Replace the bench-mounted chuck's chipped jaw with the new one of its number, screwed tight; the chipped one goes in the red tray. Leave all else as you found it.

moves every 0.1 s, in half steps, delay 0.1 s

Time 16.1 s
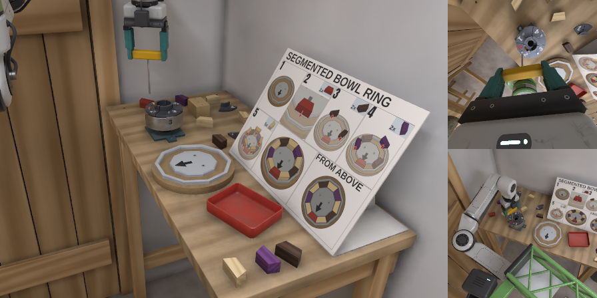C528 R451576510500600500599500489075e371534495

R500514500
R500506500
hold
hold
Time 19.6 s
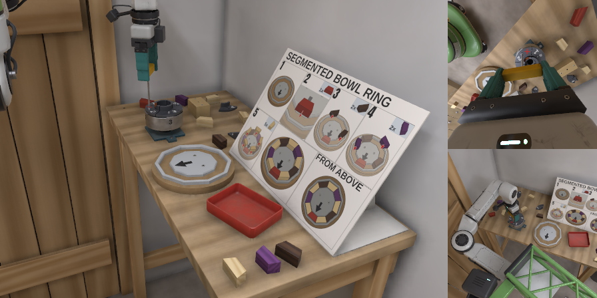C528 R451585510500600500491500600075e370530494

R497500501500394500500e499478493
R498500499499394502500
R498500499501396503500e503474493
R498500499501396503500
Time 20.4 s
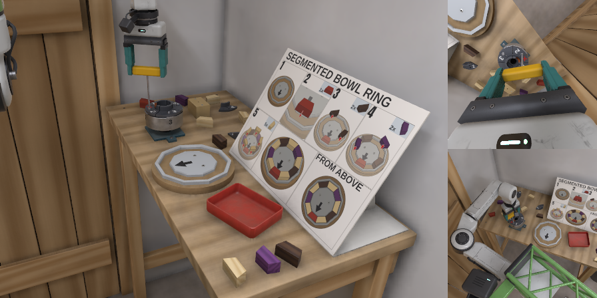C528 R451585510500600500400500503075e370525492

R498500499500396500500
R498500499500396500500
R499500497500396500500e500502500
R499500497500396500500
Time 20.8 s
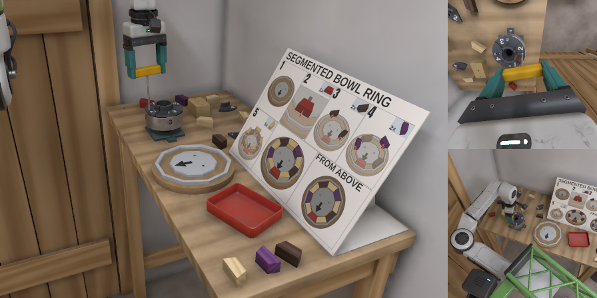C528 R450585510500600500433500426075e369524492

R499500497500402500500
R500494500499438502500
R500488500499486502500
R500486500500542500500e500502500
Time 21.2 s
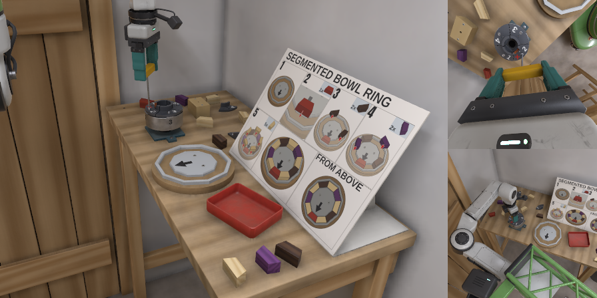C528 R450584510500600500483500402075e370523491

R500492500500588500500e497516505
R501498503500608500500e500524509
R502500501500610500500
R502500501500610500500e500528509
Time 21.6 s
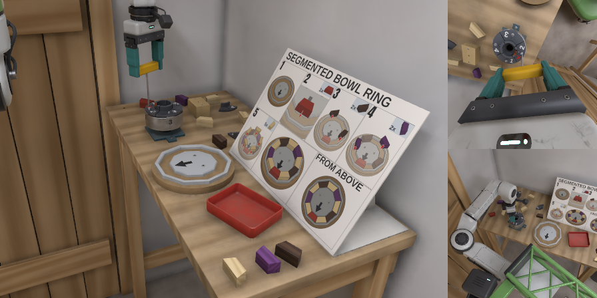C528 R450583510500600500428500431075e370527493

R502500501500612500500
R502500501500612500500e502516505
R502498501500612500500e502502501
R500498500502612501500
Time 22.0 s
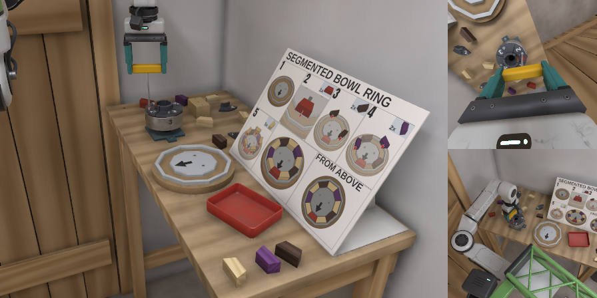C528 R451583510500600500400500506075e370531494

R500500500500612500500e502516505
R503500499500612500500
R503498499500610500500e502518505
R501500498502610501500
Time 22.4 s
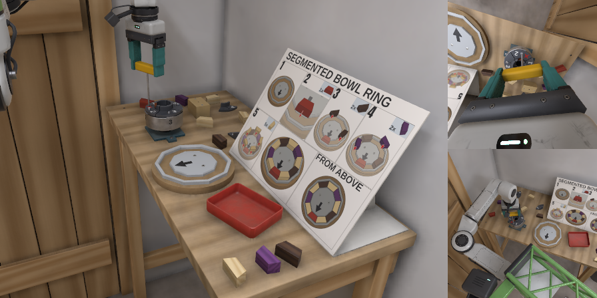C528 R451583510500600500437500577075e370535495

R501498498500612500500e503514504
R502500496500612500500
R501500498500612500500e503514504
R501500498500612500500
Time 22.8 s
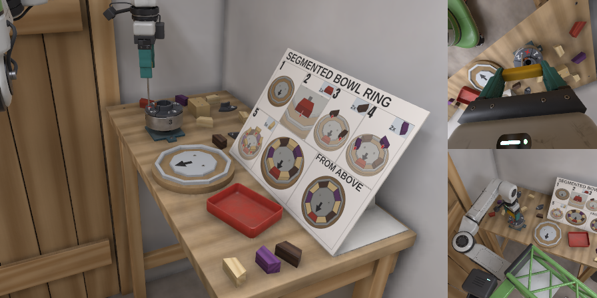C528 R451583510500600500503500600075e371538496

R499498497500612500500e501514503
R499498497500612500500
R499498497502612501500e497486496
R501500498500612500500e495480496
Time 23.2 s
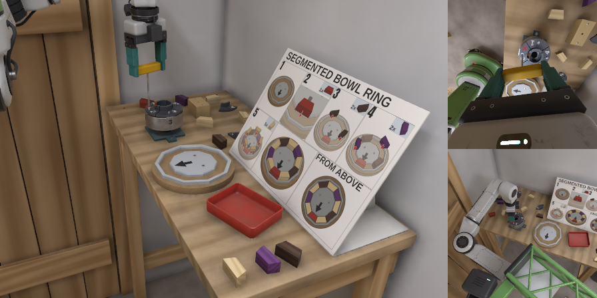C528 R451583510500600500582500557075e371540496

R498498499500612500500
R498500499498612499500e499512502
R498500499500612500500
R497498501500612500500e499512502
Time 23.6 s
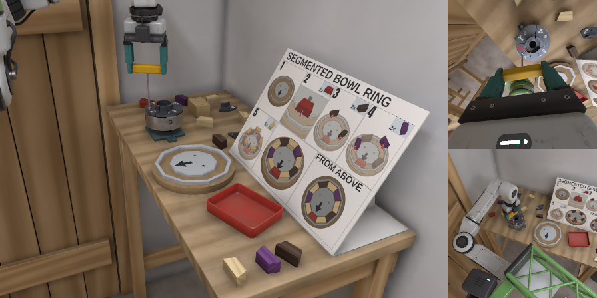C528 R451583509500600500598500478075e371541496

R498500499500604500500
R500504500500566500500
R500508500
hold
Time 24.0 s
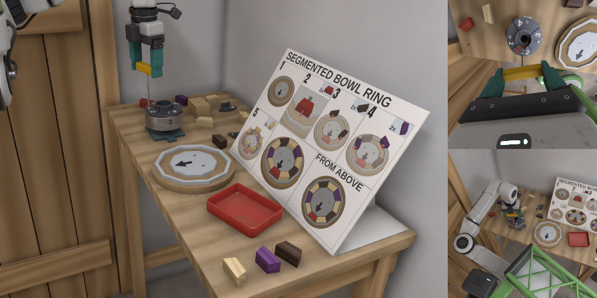C528 R450583509500600500569500427075e371543497

R500502500500500500500
R500504500
hold
hold
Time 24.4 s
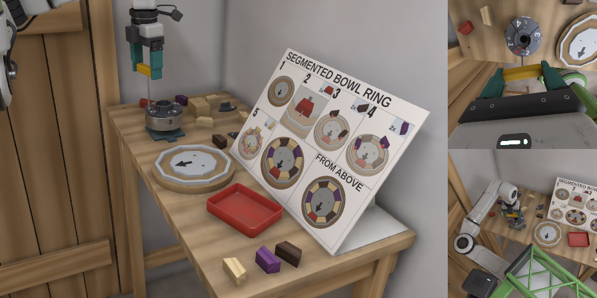C528 R450585510500600500568500426075e371544497

hold
R501500498500454500500e495490497
R501500498500408500500
R501500498500390500500e499486497
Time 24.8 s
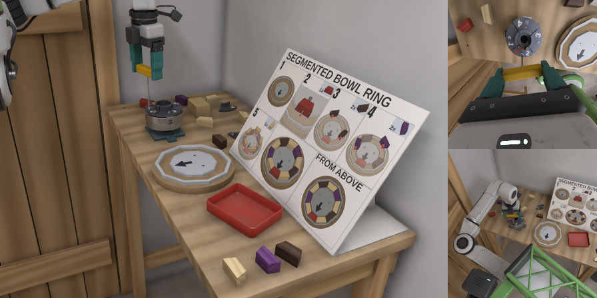C528 R450585510500600500576500435075e371543497

R503500499500390500500
R502500501500388500500e501486498
R502500501499388502500
R502500501500388500500e499484497
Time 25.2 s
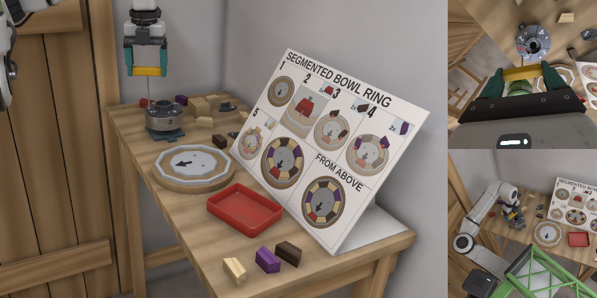C528 R451585510500600500599500512075e370540496

R500500500502388501500
R500500500500388500500e500480496
R501500503500390500500
R499500502500390500500e500480496
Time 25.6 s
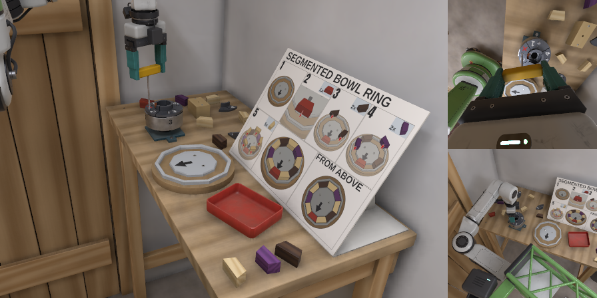C528 R451585510500600500550500587075e370536495

R499500502499388502500
R499500502500388500500e500480496
R499500502500388500500
R497500501500388500500e499476493
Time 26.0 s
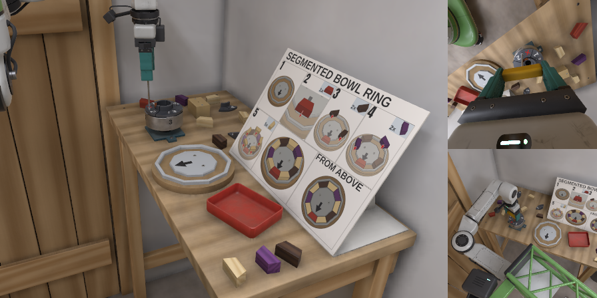C528 R451585510500600500481500598075e370533495

R497500501499388502500
R498500499499388502500e499476493
R498500499499388502500
R498500499500388500500e502472492
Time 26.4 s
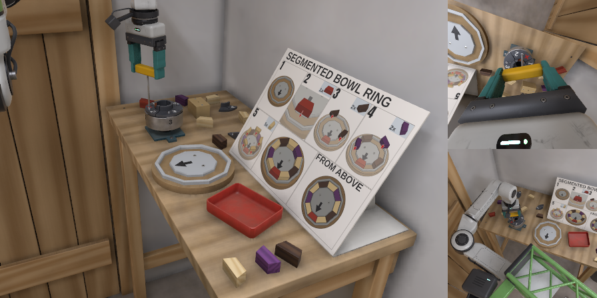C528 R451585510500600500410500543075e370527493

R498500499500388500500
R498500499499388502500e501494498
R499500497499388502500
R499500497500388500500
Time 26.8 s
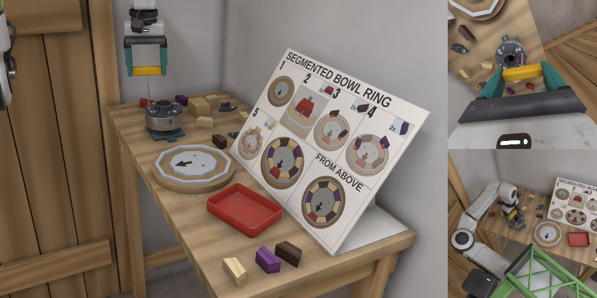C528 R450585510500600500407500462075e370524492

R499500497500388500500e497506501
R499500497500390500500
R499500497500396500500
R499494497500434500500
